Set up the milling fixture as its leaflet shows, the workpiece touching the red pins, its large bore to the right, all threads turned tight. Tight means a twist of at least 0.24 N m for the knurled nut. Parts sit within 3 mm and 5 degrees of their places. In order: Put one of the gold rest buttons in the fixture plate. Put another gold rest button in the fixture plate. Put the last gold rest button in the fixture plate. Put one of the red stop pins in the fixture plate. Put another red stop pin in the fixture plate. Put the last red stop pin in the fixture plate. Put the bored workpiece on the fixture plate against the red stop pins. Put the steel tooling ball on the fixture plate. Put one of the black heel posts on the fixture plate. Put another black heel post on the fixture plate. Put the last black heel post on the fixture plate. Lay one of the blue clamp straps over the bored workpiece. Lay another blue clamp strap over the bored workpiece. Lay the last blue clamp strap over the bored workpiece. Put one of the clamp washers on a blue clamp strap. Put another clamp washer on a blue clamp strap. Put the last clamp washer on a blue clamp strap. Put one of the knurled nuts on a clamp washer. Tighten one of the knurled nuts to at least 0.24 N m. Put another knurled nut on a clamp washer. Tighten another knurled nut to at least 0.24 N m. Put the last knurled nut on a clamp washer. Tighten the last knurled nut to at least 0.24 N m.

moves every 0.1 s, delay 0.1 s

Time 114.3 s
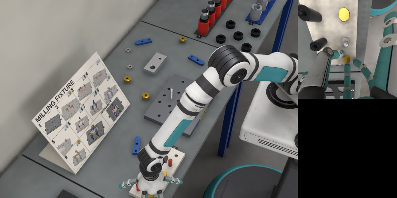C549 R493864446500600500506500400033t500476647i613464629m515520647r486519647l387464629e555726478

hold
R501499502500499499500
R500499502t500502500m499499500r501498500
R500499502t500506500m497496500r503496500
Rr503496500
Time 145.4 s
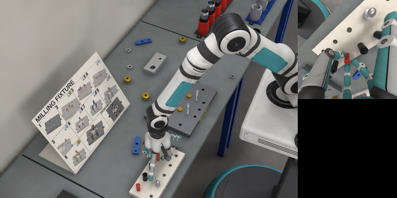C549 R500860487500600500416500554027t500479647i613464629m512517647r487517646l389464631e557713500

hold
R501498501
R501498502t500502500m498498500r501499501l499500498
Rt500505500m497495500r503496501
Rt500505500m497495500r505494500
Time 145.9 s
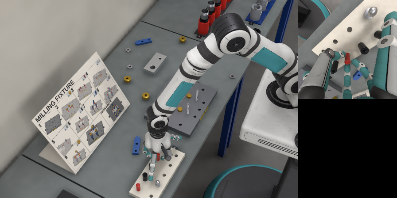C549 R500860487500600500416500554025t500480647i613464629m512517647r487517647l389464631e557713500

Rt500505500m496495500l497499497
Rt500505500m496495499r504495499
Rt500504498m497497498r502497498
Rt500511493i498500502m494491493r506492494l499499499
Rt500517488i494501505m490486489r509487490l502501502
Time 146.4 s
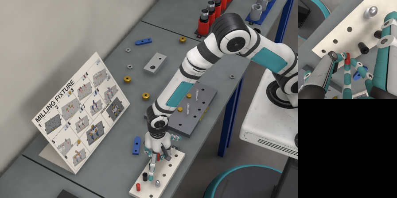C549 R500860487500600500416500554013t500485647i613464629m508512647r492511647l390464632e557713500

Ri493502506l505502504
R501494501t500518488i492503507m490486489r510486490l507502505
R501488501t500517490i494502505m491486490r509487491l507502505
R501480501t500514492i496501503m492488492r508489493l506502504
R501473504i497501502l506502504
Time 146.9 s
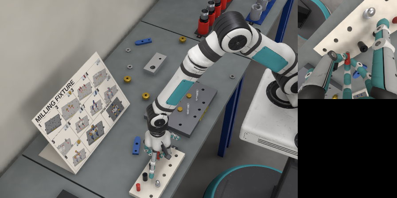C549 R500857488500600500416500554010t500487646i602467638m508511646r493510646l398467638e558712500

R501466515t500517489m491487490r509488491l506502504
R500464528t500518488m490486490r510487490l507502504
R500472539500501500500t500520487i498501501m489484489r511486489
R501482546i497501502m489485489l504501502
R503490550t500519487i497501502l504501502
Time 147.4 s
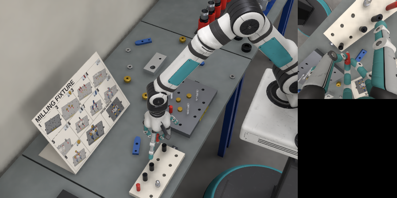C549 R500841501500600500416500554010t500487646i599468641m508511646r493510646l406469643e567703507

R506494551i497501502r510486489
R508498551
R510498551t500518488m490485489l502501501
R513499550501501500500
R515500550
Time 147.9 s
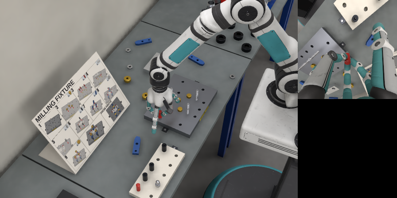C549 R504839529500600499416500555010t500487645i596469643m508511646r493510646l410470645e571700519

R517503549
R518507547
R518516540500501500500
R516525533
R510526520
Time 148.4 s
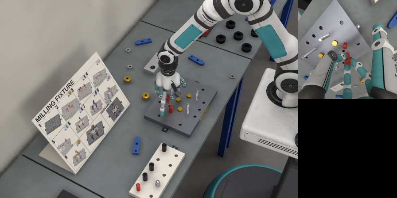C549 R513845553500600499417501556010t500487645i596469643m508511646r493510646l410471645e572701531

R505522508
R502514502
R501506500
R501501500
hold
